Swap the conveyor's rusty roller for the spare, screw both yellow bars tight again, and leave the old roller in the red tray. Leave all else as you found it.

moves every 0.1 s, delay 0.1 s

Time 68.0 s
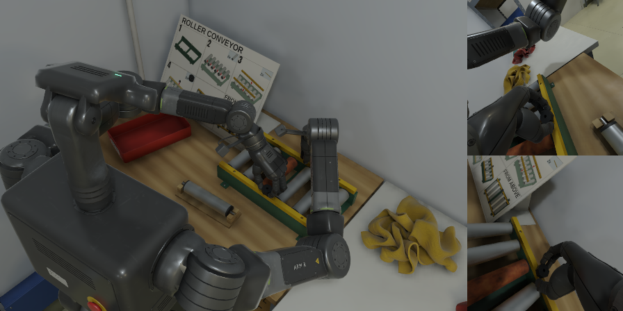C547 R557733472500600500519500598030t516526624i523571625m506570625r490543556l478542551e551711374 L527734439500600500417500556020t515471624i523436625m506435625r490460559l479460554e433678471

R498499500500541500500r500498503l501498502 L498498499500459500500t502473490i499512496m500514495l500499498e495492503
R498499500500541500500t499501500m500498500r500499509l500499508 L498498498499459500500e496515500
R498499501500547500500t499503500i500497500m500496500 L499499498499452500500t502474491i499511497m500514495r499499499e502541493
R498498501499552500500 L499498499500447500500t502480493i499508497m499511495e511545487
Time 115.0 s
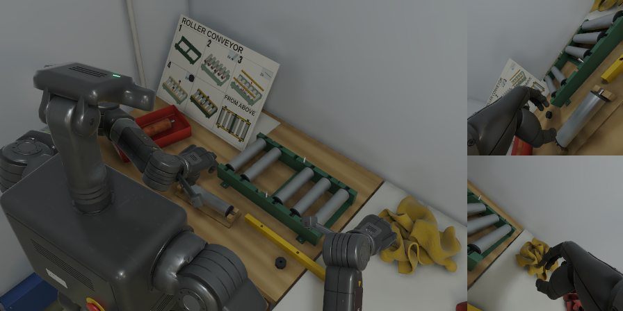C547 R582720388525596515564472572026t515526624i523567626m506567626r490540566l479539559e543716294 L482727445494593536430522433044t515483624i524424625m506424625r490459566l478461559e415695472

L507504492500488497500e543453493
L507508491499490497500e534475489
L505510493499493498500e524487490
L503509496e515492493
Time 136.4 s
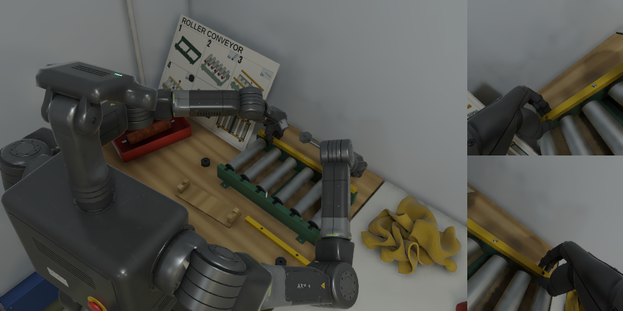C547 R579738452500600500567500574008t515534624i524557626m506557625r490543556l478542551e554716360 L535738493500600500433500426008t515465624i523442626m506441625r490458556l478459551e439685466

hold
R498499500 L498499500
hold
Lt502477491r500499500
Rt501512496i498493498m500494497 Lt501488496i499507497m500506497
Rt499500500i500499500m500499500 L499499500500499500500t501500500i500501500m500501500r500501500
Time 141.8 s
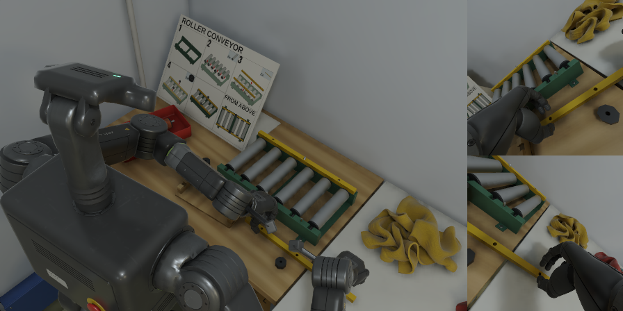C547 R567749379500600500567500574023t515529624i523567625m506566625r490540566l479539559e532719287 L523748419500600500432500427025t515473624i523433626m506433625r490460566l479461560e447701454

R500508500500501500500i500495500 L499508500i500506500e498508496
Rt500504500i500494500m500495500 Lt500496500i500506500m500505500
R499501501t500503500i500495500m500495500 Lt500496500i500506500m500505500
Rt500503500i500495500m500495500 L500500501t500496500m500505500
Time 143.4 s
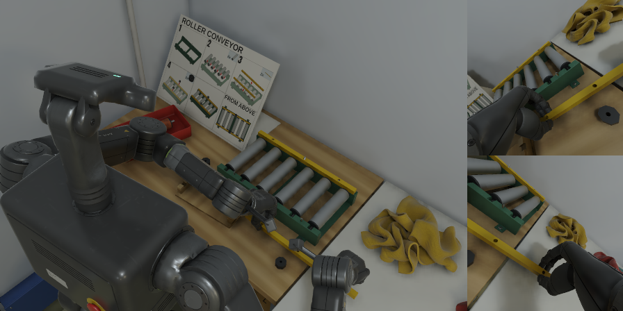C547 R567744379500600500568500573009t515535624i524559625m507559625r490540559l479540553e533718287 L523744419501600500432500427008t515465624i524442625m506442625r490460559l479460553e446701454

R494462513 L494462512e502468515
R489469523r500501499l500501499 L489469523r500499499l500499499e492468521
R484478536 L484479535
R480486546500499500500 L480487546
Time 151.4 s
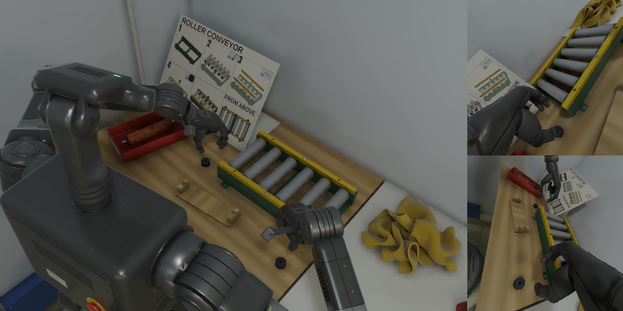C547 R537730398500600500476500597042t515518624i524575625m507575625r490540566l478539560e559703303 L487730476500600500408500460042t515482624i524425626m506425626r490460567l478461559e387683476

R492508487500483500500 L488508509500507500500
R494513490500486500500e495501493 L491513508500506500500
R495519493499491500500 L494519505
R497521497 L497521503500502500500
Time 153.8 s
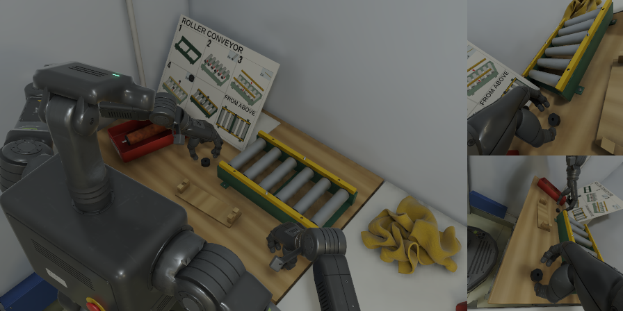C547 R534744393500600500454500589042t515518624i524575625m507575625r490540566l478539560e555704297 L483744480500600500405500470042t515482624i524425626m506425626r490460567l478461559e381687474

R500514500 L499515500
R500512500t500502500i500497500m500498500 L499512500t500497500i499504500m500503500
R500509500t500508500i500491500m500492500 L500508500t500492500i499510500m500509500
R500506500t500512500i500488500m500488500 L500506500t500488500i500513500m500512500
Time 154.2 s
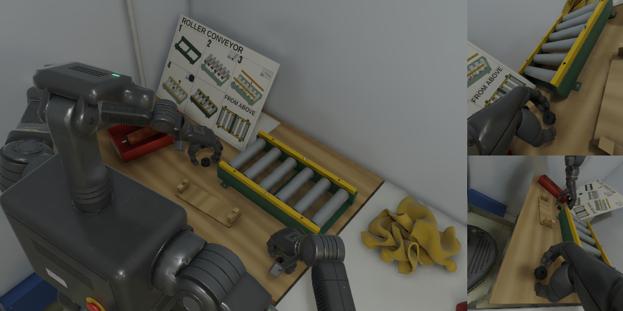C547 R535749393500600501454499589040t515519624i524574626m507574625r490540566l478539560e553706296 L482749480500600500405500470039t515481624i524427626m506427626r490460567l478461559e381690473

Rt500511500i500489500m500488500 L500502500t500489500i500507500m500508500
R499500500t500503500i500494500m499495500 Lt500497500i500506500m500506500
Rt501504499i499496499m499498499 Lt500495498i499505498m500503498r500500499
Rt502516495i498492497m499494497r500500498l500501498 Lt502484495i499511497m500509496r500500497l501500498
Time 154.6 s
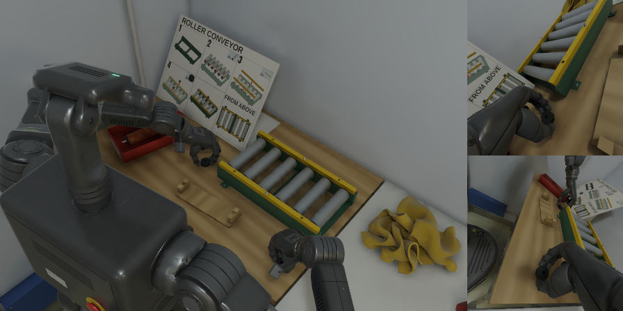C547 R535750393500600501454499589024t514526625i524564626m506564626r490540566l478539560e552706296 L483750480500600500405500470024t515474625i524435626m506435626r490460566l478461559e381691473

Rt504528490i498487495m500489495r500500497l501500497 Lt503471490i498514495m499512494
Rt504531488i498484494m500488494l501501497 Lt503469488i498515494m499513494r500500497l501499497
Ri498482494m500487494r500500497l501501497 Lt503469488i497516494m499514494r500500497
Rr500500497 Li497517494r500500497l500500498
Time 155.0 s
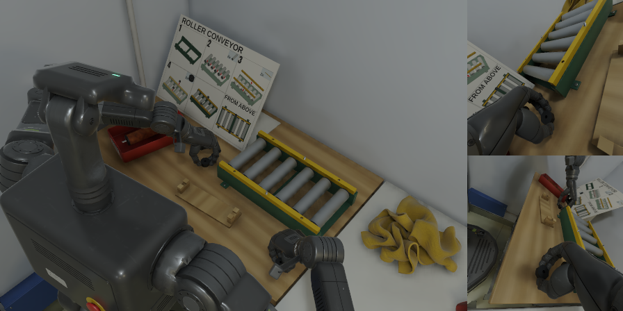C547 R535750393500600501454500589020t515529624i524565626m507563624r490540563l479540557e552706296 L483750480500600500405500470020t515472624i524436625m505437625r490460563l479460557e381691473

Rm499487495l500500498 Lr500500497l500500498
Rr500500497l500500498 Lr500500497l500500498
hold
R500500500r500501497l500501498 Lt504471489i497518494r500499497l500499498
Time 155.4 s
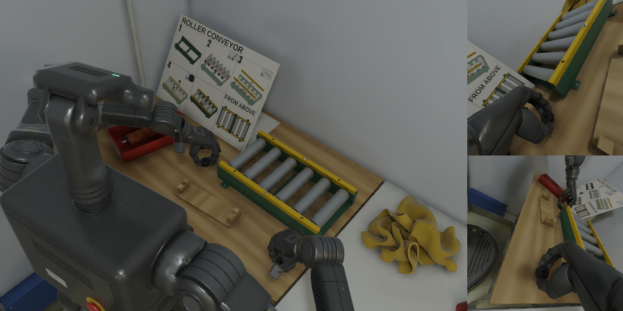C547 R535750393500600501454499589020t514529624i525564626m507563625r490540560l479540554e552706296 L483750480500600500405500470020t515472624i524436626m505437625r490460560l479460554e381691473

hold
hold
R500495500r500501498l500501498 L500495500r500499499l500499498
R500489500 L500489500
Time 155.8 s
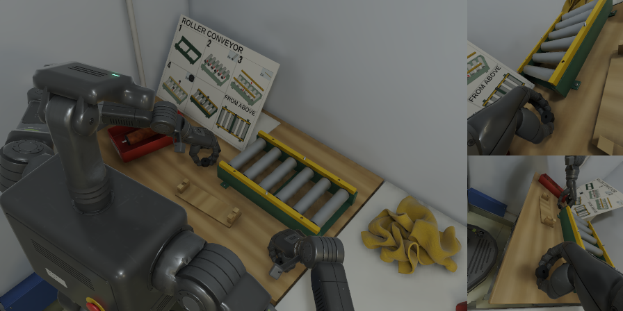C547 R535750393500600501454499589020t514529624i525564626m506563625r490541558l478541552e552706296 L482750480500600500405500470020t515472624i523436626m505437625r490459557l478459552e381691473

R500477501 L500478500
R500469502r499501499 L499469500r499499499
R501463507500499500500 L501461498e500482505
R503463515500498500500 L503459496e504480506
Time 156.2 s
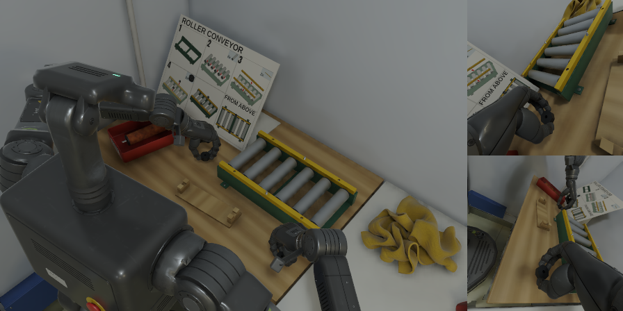C547 R535742394500600501454499589020t514529624i525564626m506563625r490542556l478542551e555703296 L483742480500600500405500470020t515472624i523436626m505437625r490458556l478458551e381688473

R506468527499497500500 L510464491500499500500
R509474538500497500500 L516474485
R512480548500496500500e510523564 L524484478500499500500
R513484554500495500500 L529491473500499501500
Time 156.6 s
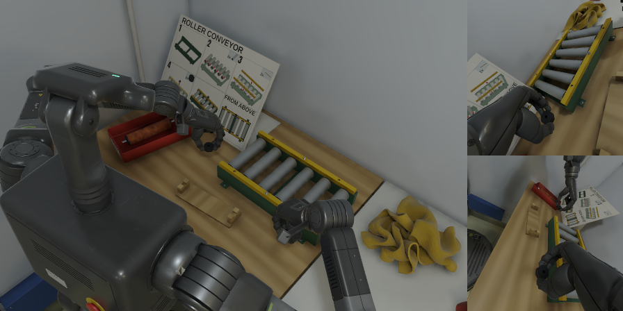C547 R537731404500600500451500587020t514529624i525564626m506563625r490542556l478542550e560705309 L487729475500600500405500469020t515472624i523436626m505437625r490458556l478458551e384682475

R513485557500494500500 L532494470500498500500
R513486558501494500500 L533496468500498500500
R514488557501493499500 L532496468500498500500
R515492557501492499500 L532496468500498500500
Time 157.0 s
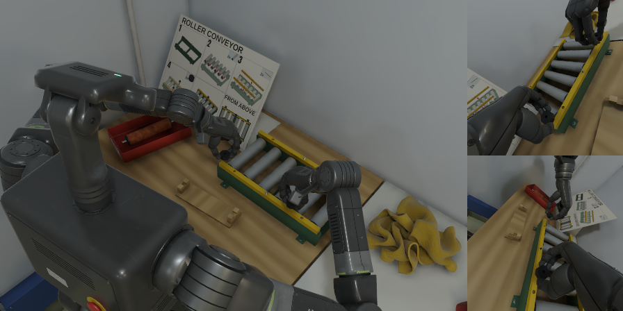C547 R543726426499600500444500583020t514529624i525564626m506563625r490542556l478542550e562711335 L499728465500600500406500467020t515472624i523436626m505437625r490458556l478458551e398683477

R517495557501490499500 L532496468500498500500e543500496
R518498556501490500500 L532496468500498499500e544499493
R519499556501489500500 L533496468500498499500
R520500557501489500500 L533495468500498499500
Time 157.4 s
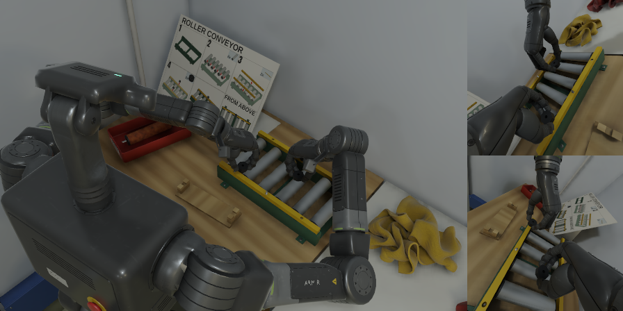C547 R549725448499600500434500575020t514529624i525564626m506563625r490542556l478542550e561708359 L512727453500600500407500464020t515472624i523436626m505437625r490458556l478458551e414684475

R518502553501489499500t505529488i496482493r500501500 L530498470500498500500
R516505548501490499500 L526500473
R512507537501492499500 L520504479
R509509525501495499500 L514507485500499500500
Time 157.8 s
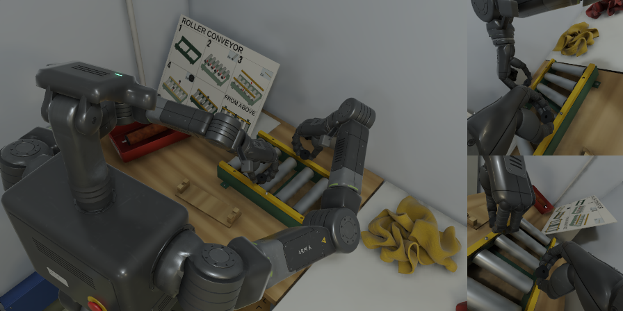C547 R556726468499600500424499564020t515529624i524564626m506563625r490543556l478542550e555697381 L524726442500600500407500462020t515472624i523436626m505437625r490458556l478458551e429685471

R505509512 L507508492
R502508504 L502506496
hold
L498501500500500499500t503470488i498519493m501513495r500499500
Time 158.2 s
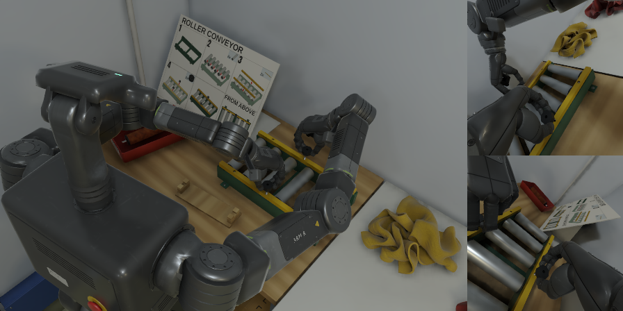C547 R558729472500600500422500562020t515529624i524564626m506563625r490543556l478542550e551691390 L527729439500600500408500461020t515472624i523436626m505437625r490458556l478458551e435687468

R499499500
hold
hold
Lt504472489i496517493
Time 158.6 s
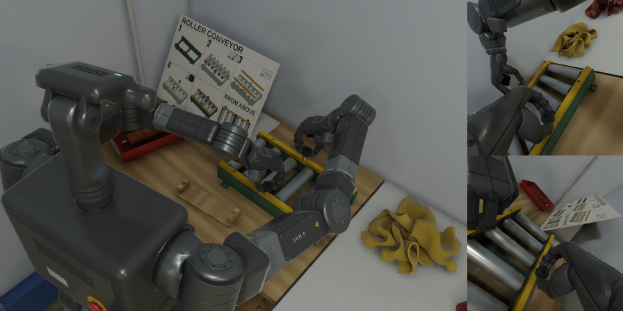C547 R558730473500600501422500562020t515529624i524564626m506563625r490543556l478542550e550692390 L527730439500600500408500461020t514472624i525437626m507436625r490457556l478458551e434687468

hold
R498498498 L499498499t504473490i496517494m498513495
Lt505471489m498513494
hold
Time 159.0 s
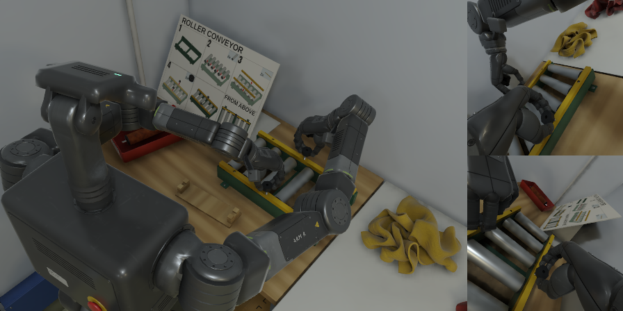C547 R558730472500600501422500562020t515529624i524564626m506563625r490543556l478542550e550692390 L527730439500600500408500461020t514472624i524437626m506437625r490457556l478458551e434687468

hold
R498499500 L498499500
R497500500 L499500500t504470488i498519493
R497502501 L499502500
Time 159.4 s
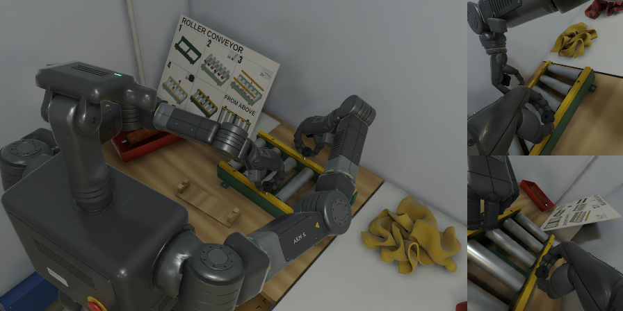C547 R558730472500600501422499562020t515529624i524564626m506563625r490543556l478542550e551692389 L527729439500600500408500461020t515472624i523436626m505437625r490457556l478458551e434687468

R497503501 L499504500e501499500
R498505500 L499507500
R499506499t504529489i497481493 L499508501
R499507499 L499507500
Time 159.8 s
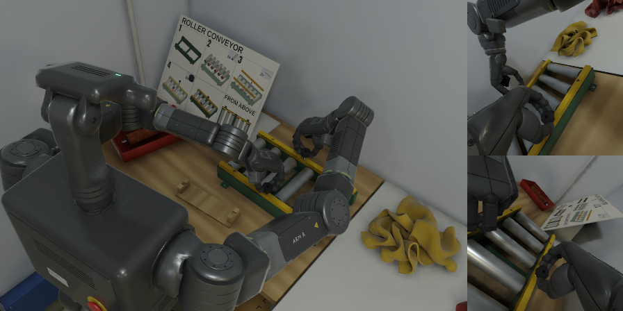C547 R557732473500600501422499562020t515529624i524564626m506563625r490543556l478542550e550692390 L527732439500600500408500461020t515472624i525436626m505437625r490457556l478458551e434687468

R499505499500503500500 L499505500
R499503499500517500500
R499500499500534500500
R498500498500547500500e507535466
